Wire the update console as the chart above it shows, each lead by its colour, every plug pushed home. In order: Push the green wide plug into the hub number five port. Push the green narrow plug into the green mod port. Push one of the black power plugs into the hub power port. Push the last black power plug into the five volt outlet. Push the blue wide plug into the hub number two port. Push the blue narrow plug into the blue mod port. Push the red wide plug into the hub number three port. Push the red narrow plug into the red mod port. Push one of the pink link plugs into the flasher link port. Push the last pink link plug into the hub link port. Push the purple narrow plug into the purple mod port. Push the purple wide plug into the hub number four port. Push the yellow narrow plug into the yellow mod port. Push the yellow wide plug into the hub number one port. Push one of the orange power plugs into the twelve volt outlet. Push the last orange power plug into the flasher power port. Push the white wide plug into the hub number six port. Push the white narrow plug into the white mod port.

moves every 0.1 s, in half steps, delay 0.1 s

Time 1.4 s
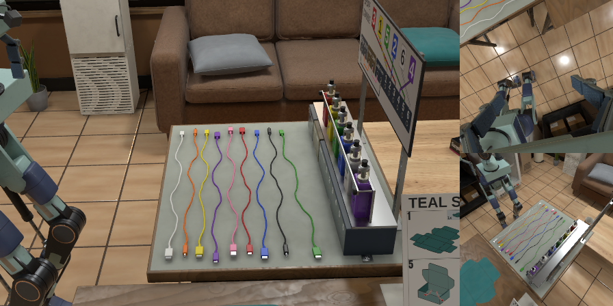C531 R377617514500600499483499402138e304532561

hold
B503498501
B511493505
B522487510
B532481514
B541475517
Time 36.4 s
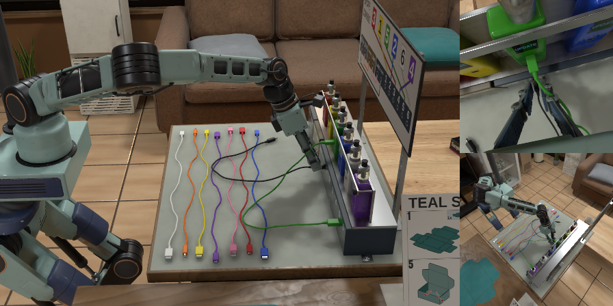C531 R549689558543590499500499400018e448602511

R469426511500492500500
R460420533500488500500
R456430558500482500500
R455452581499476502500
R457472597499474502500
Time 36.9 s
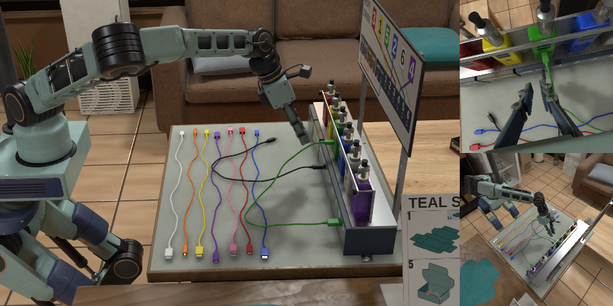C531 R539671567544590504512499401018e442591511

R461490605500474500500
R461506603502472501500
R464528598502472501500
R467548590500474500500
R471564575500476500500
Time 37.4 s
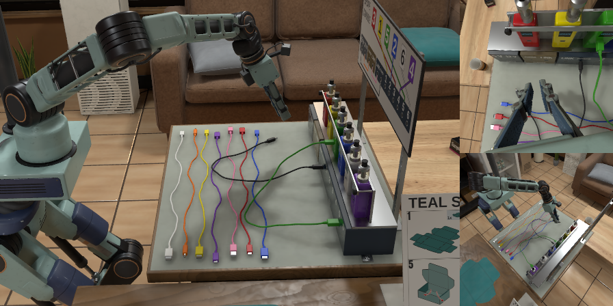C531 R529673594541590515536499407018e447592519

R480568554502480501500
R486564540502486501500
R490554530500490500500
R491542522500494500500
R495528513
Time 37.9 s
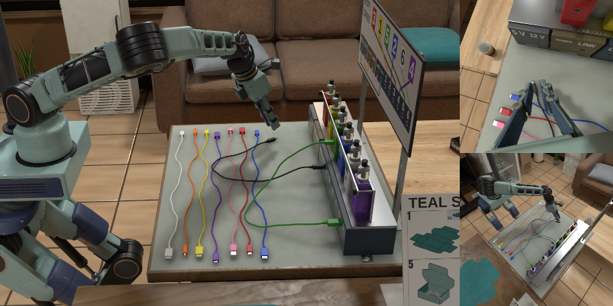C531 R524689607538590520549499413018e453599523

R498516506500498500500
hold
hold
hold
R496516498502496501500e505516489
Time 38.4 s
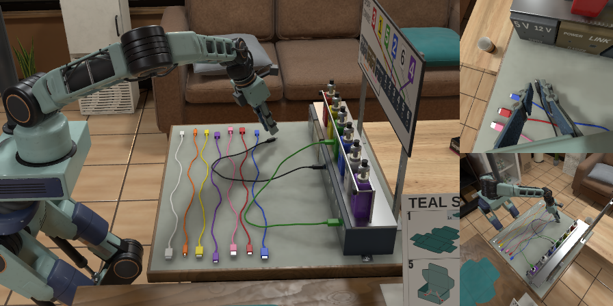C531 R523692608538590521550499414018e454600523

R495532496502490501500
R497534497
R498526499
R499520502
R501516498
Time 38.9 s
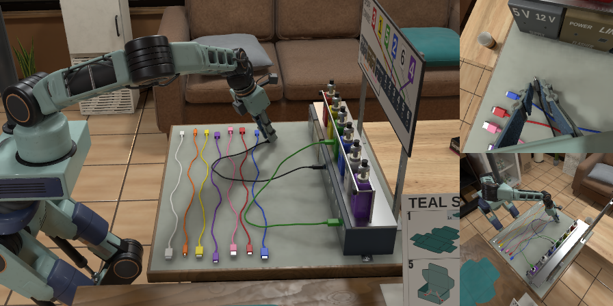C531 R523699608536590523554500416018e455604522

R501508498
hold
hold
R500504500500500500491
R500504500500500500491
R500504500500500500484
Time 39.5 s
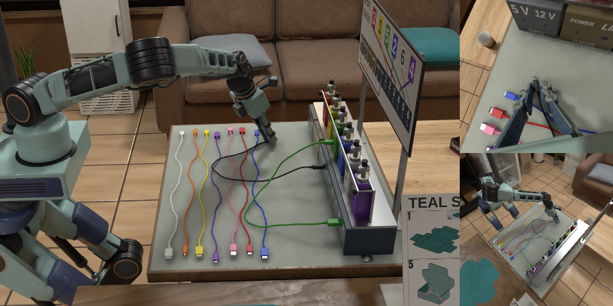C531 R523700608537590523554500416010e456605522

hold
hold
hold
hold
hold
R505484504
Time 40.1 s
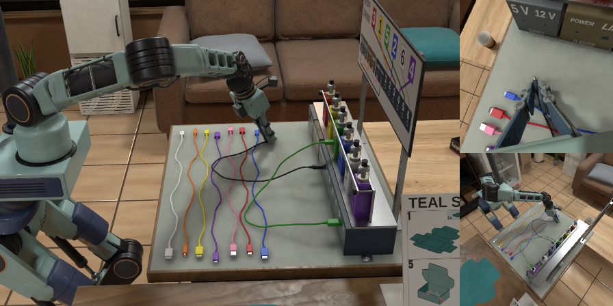C531 R523700608537590523554500416010e456605522

R510462508499502502500
R515440521499516502500
R522434535498532499500
R533444551498544499500
R539462557500546500500e530520580
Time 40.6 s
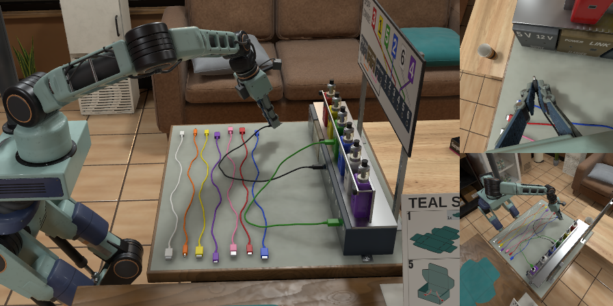C531 R528686615540590515536499407010e456598533

R536484550501534498500e551598543
R526500522499520497500e548630505
R516504502501512498500e529602493
Re510544496
hold
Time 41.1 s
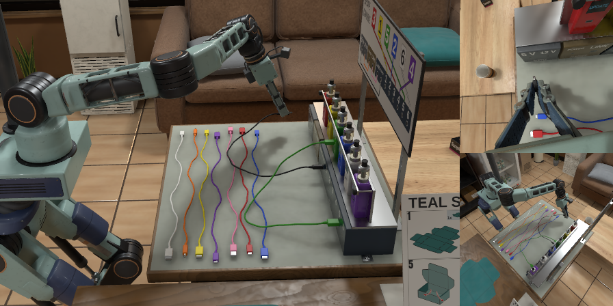C531 R534684621542590507518500402010e465620538

hold
R501500498
hold
hold
R501500498
R502500496 B500500502
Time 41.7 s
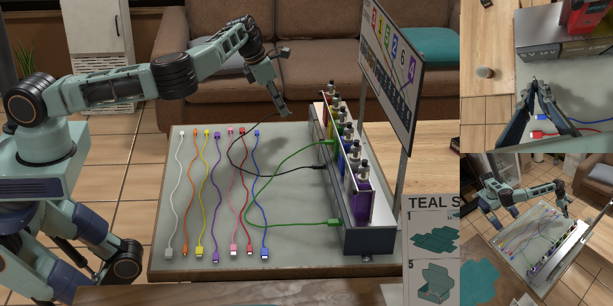C531 R534684621542590507518500402010e465620538

R504500491500502500500 B500500504
R505500487 B500500506
R507500483500504500500 B500500507
R508500480500504500500 B500500508
R510500476500504500500 B500500510
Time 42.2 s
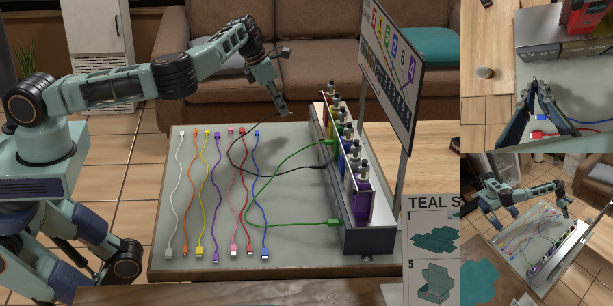C531 R534684621542590507517500402010e465620538

R512500472500504500500 B500500512
R513500469500506500500 B500500514
R515500465498508499500e497504481 B500500516
R514500460498508499500 B500500517
R515500459500506500500 B500500518
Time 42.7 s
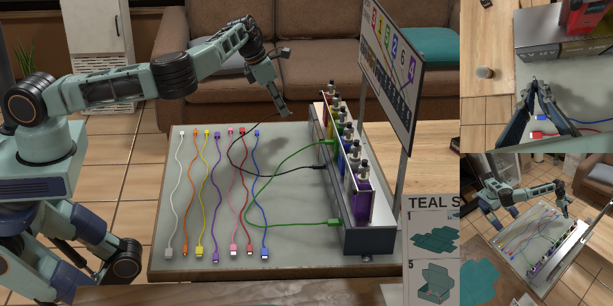C531 R534684621542590507517499402010e465620538

R518500456500508500500 B500500519
R519500454500508500500 B500500520
R520500452500508500500 B500500521
R519500449500510500500 B500500522
R520500448500510500500 B500500523
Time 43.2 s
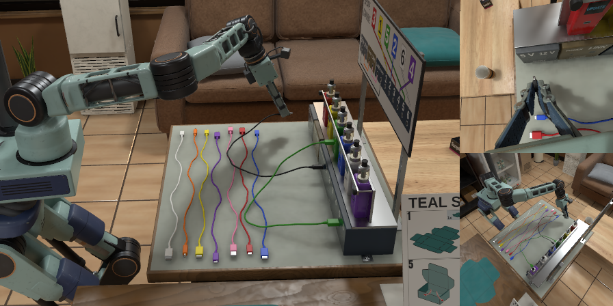C531 R534684621542590507518500402010e465620538

R522500446500510500500e495506470 B500500523
R523500445500510500500 B500500524
R523500445500510500500 B500500524
R521500444498510499500 B500500525
R521500444498510499500 B500500525
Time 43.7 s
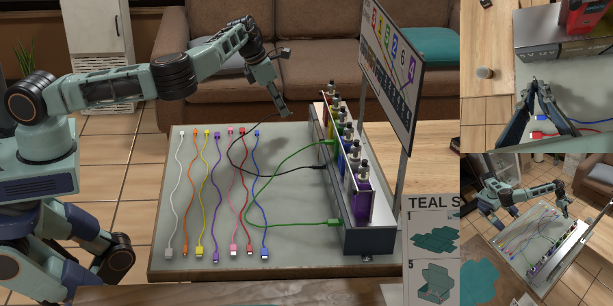C531 R534684621543590507517500401010e465620538

R521500444500510500500 B500500524
R524500443500510500500 B500500524
R523500445500510500500e493504469 B500500524
R520500448500508500500e493504469 B500500524
R520500448500508500500e493504469 B500500523
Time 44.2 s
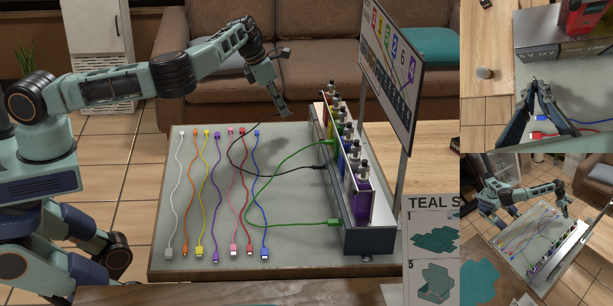C531 R534684621543590507517500401010e464620538

R521500450500510500500 B500500522
R520500452500510500500 B500500522
R517500453498508499500 B500500520
R517500455498508499500 B500500519
R517500459500508500500 B500500518
